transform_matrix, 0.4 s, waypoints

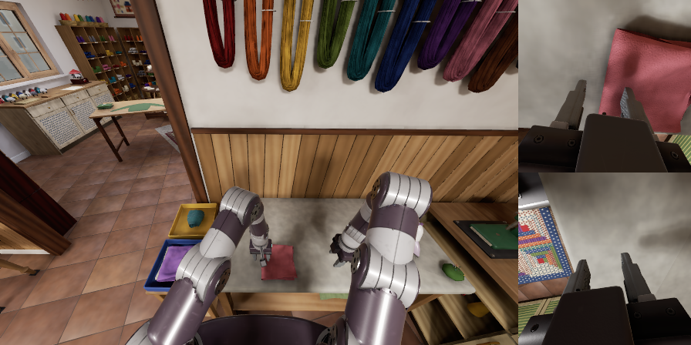R 389 -322 970, 4 5 -100, 100 0 4, 46. L 427 -6 894, -1 -6 -100, -5 -100 6, 50. Base. Camera 41 10 1724, 78 0 -63, 0 -100 1
right matrix: -0.004 0.999 0.041 0.389 0.999 0.001 0.053 -0.322 0.053 0.042 -0.998 0.970; gripper: 0.046
left matrix: 0.999 -0.053 -0.013 0.427 -0.053 -0.997 -0.060 -0.006 -0.010 0.061 -0.998 0.894; gripper: 0.050
base: 0.000 0.000 0.000

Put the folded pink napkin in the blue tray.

right matrix: -0.004 0.999 0.042 0.389 0.999 0.001 0.054 -0.322 0.053 0.042 -0.998 0.970
left matrix: 0.999 -0.053 -0.011 0.428 -0.054 -0.997 -0.061 -0.015 -0.007 0.062 -0.998 0.884
